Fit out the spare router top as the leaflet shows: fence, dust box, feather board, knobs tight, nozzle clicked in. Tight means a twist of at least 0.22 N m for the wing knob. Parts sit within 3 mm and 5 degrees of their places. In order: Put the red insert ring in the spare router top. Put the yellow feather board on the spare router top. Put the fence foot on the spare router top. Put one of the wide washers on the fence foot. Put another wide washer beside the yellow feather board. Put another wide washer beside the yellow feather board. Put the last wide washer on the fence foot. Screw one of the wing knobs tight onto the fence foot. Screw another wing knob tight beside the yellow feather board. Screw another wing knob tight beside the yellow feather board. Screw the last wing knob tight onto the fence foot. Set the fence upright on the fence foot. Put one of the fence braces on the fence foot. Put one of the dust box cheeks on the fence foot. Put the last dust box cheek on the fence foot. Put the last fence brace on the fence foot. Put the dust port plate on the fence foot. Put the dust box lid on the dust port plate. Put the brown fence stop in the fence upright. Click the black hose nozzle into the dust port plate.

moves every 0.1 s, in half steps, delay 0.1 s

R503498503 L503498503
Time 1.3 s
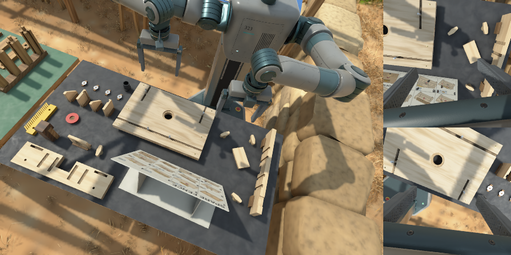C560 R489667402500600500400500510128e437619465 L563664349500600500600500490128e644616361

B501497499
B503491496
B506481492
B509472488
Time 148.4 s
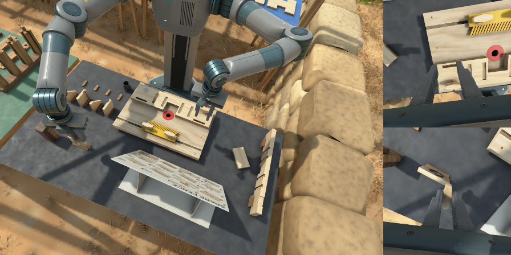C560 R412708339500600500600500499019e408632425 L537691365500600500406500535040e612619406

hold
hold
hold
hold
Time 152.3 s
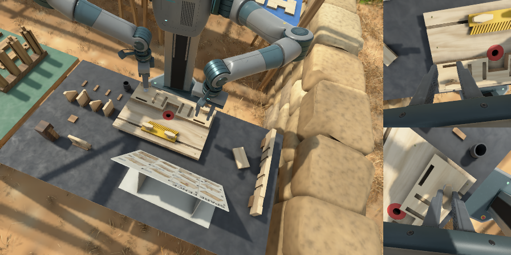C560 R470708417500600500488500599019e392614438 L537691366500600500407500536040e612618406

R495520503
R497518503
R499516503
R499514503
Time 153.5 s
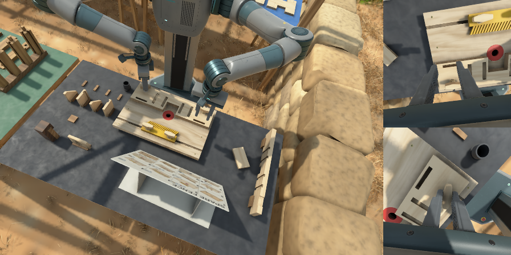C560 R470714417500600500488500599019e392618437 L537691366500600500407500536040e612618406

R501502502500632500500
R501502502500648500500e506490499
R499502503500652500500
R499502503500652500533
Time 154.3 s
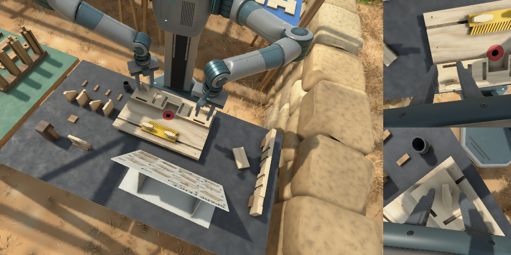C560 R470714417500600500592500539052e394614437 L537691365500600500407500536040e612618406

R498498477500496500500
R495498441500484500500
R479500426500476500500
R456500434500470500500
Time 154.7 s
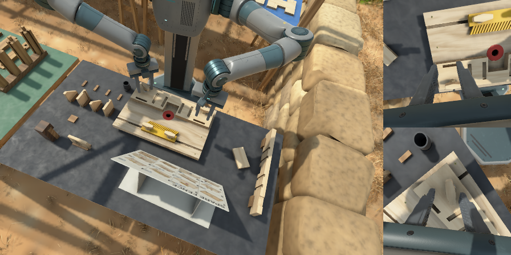C560 R469714412500600500591500541052e394614437 L537691366500600500407500536040e612618406

R436500472500468500500
R423498514500468500500
R436498552500468500500
R461498577500468500500e453498537
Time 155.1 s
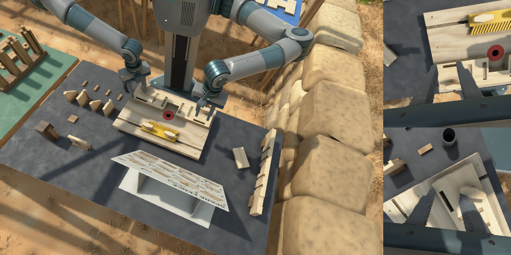C560 R460714408500600500583500556052e389617440 L537691365500600500407500536040e612618406

R504500575500468500500e490492511
R544500557500468500500
R575500520500468500500
R592498480500466500500
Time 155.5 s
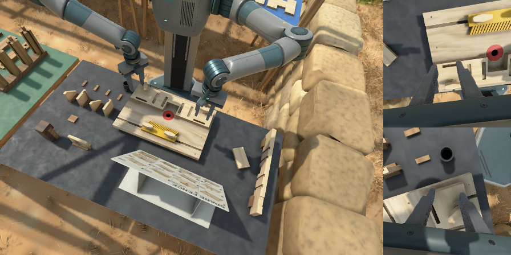C560 R460714418500600500572500570052e384616443 L537691366500600500407500536040e612618406

R580498444500468500500
R556498421500468500500
R511500422500468500500
R467500438499468498500e486514504
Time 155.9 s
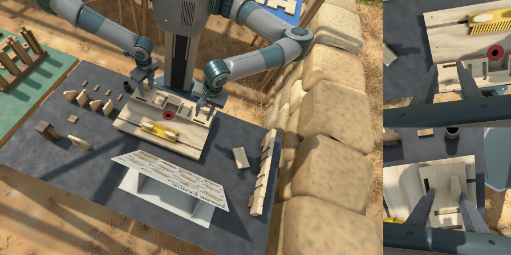C560 R472714410499600501558500581052e396617435 L537691365500600500407500536040e612618406

R435498473499468498500
R416498510497468499500
R430498543497468499500
R457500568498468501500
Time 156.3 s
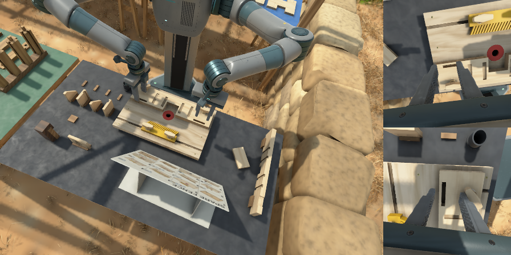C560 R463714405500600500543500590052e391618437 L537691365500600500407500536040e612618406

R506500570500468500500
R550500561501468502500
R584498530501468502500e569496453
R601498495501468502500e590498441
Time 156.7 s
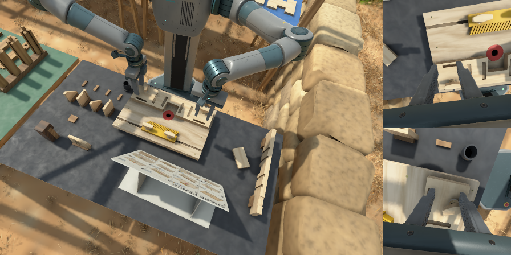C560 R464715415500600499526501596052e386619441 L537691366500600500407500536040e612618406

R587498460502468499500e584502448
R557500438502468499500e559512462
R507500433502468499500
R462500441499468498500
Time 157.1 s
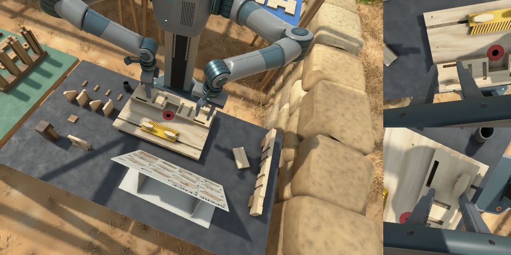C560 R476715409499600501509499600052e399618432 L537691366500600500407500536040e612618406

R430500468499468498500
R416498499497468499500
R431498536497468499500
R463498563498468501500
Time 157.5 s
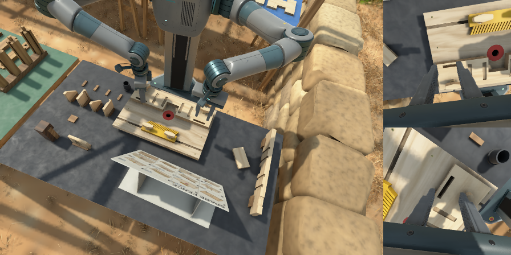C560 R467715404500600500491500600052e394620435 L537691365500600500407500536040e612618406

R510498575500468500500e496492506
R557500571501468502500
R587500546501468502500
R602500515502468499500
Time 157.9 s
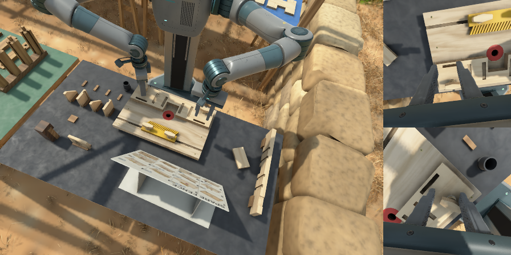C560 R468715415500600499473501596052e390619438 L537691366500600500407500536040e612618406

R582500478502468499500
R548498447502468499500
R502498433499468498500
R459498435499468498500
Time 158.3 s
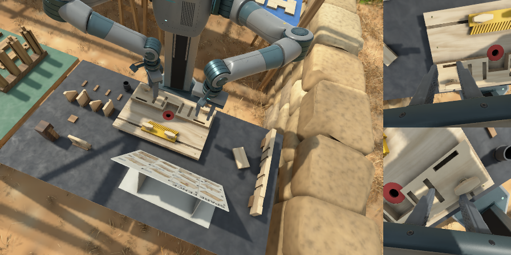C560 R480715411500600501457499590052e402620431 L537691366500600500407500536040e612619406

R431500459497468499500e450508525
R419500491498468501500
R436498534498468501500
R467498568500468500500
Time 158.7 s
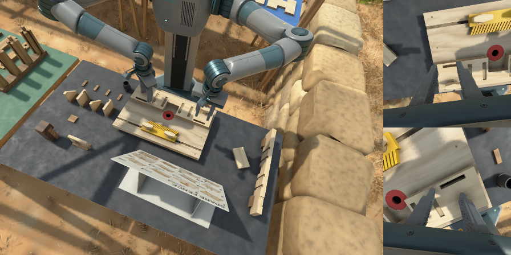C560 R472715405500600500444500583052e396622433 L537691365500600500407500536040e612618406

R509498586500468500500
R547500588500468500500
R540500559500474500500
R504500522e500500500
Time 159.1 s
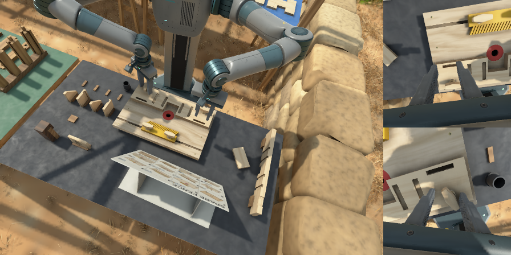C560 R472715417500600499428501570052e392621436 L537691366500600500407500536040e612618406

R474498496
hold
hold
hold
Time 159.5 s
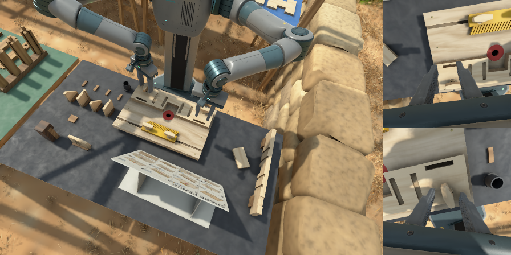C560 R470715418500600500425501566052e392621436 L537691366500600500407500536040e612618406

hold
R501498502501500502460
R499500503501500502460
R499500503500500500466
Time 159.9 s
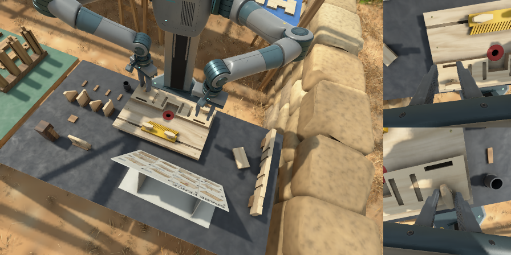C560 R470715418500600500425500566022e391621437 L537691366500600500407500536040e612618406

hold
R498498501500502500500
R498498501500534500500
R498498501500578500500
R498498501500618500500e506492499
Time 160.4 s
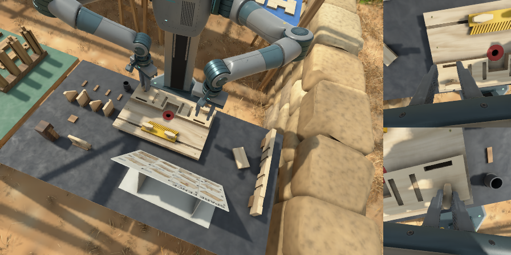C560 R470715418500600500428500569019e391621436 L537691366500600500407500536040e612618406

R498498501500640500500
R498498501500634500500
R498498501500612500500
R499498503500588500500
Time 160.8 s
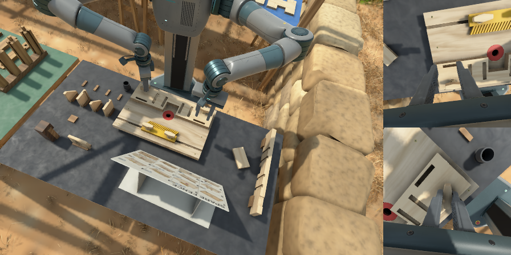C560 R470715417500600500485500599019e392620436 L537691366500600500407500536040e612618406

R499498503500574500500e500496500
R499498503500568500500
R497498503500568500500
R497498503500556500500
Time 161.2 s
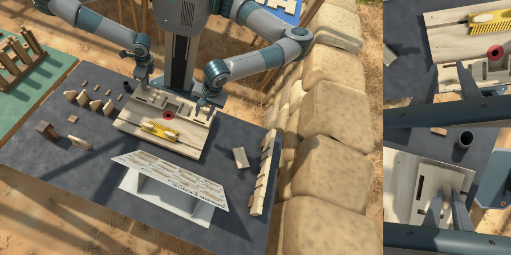C560 R470715417500600500529500596019e392619436 L537691365500600500407500536040e612618406

R497498503498538501500
hold
hold
hold
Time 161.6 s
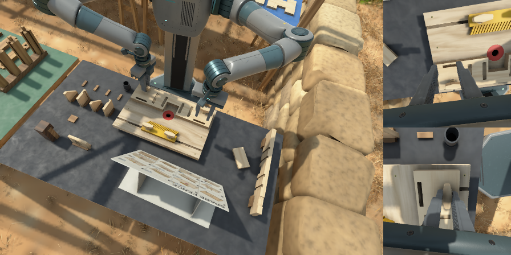C560 R470715417500600500550500587019e392619437 L537691365500600500407500536040e612618406

hold
hold
R497498503500504500519
hold
hold
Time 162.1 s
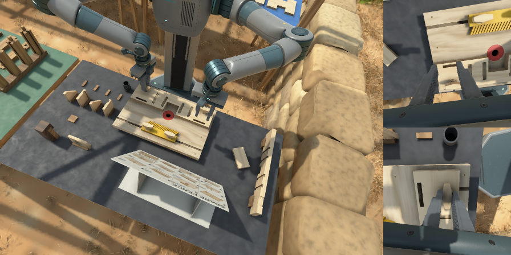C560 R470715417500600500551500586019e392619437 L537691366500600500407500536040e612618406

hold
hold
hold
R501484502 L511500495
R499466503 L526502486
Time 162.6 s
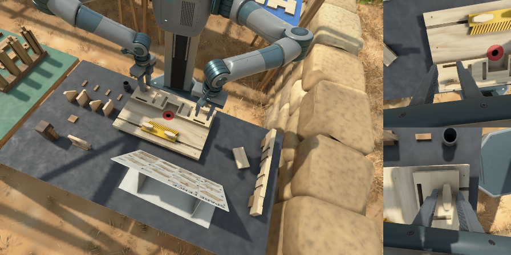C560 R469715417500600500552500585038e392619437 L537691366500600500407500536040e612618406

R487442501500490500500e490462520 L556508470
R471428498500474500500e471462533 L584512453
R439430493500444500500e446470551 L612518437
R408442487500416500500e419502564 L630520425
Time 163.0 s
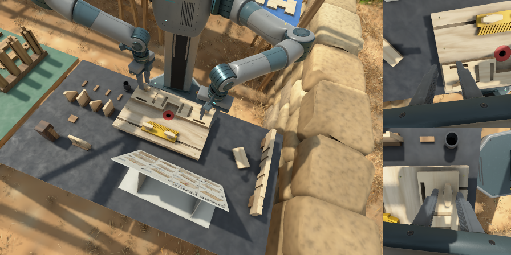C560 R468708417500600500548500588038e390614439 L544692361500600500407500536040e615620407

R385458485500398500500e402546569 L638522421
R375464483500390500500e398576571 L639522419
R372470484501388502500 L637522419
R373470483501388502500 L637520419
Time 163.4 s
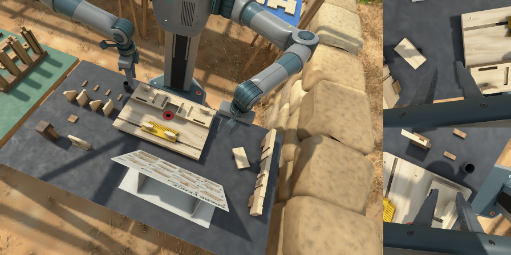C560 R452700415501600500501500600038e376618450 L565696348500600501407499536040e623625410

R374468485501388502500 L638522421
R376468484501388502500 L638520421
R381470484501392502500 L638522421
R390474487501400502500e459510559 L637522419
